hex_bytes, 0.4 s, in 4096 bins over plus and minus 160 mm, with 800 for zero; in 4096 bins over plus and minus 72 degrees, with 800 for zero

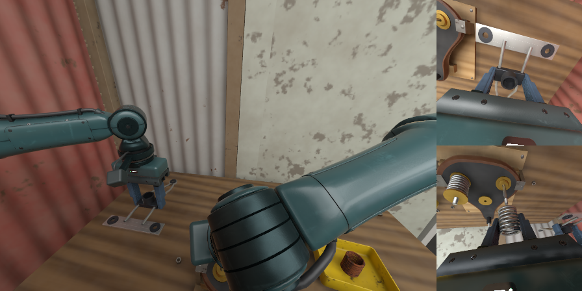R 8 283 202, -10 82 57, -98 0 -18, 38. L -176 286 300, 1 100 1, -98 0 18, 56. Base. Camera 468, 0 40 92, 100 0 0

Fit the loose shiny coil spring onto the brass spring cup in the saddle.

9127FB99C8067FE807FFB80080080080080080095C800800800
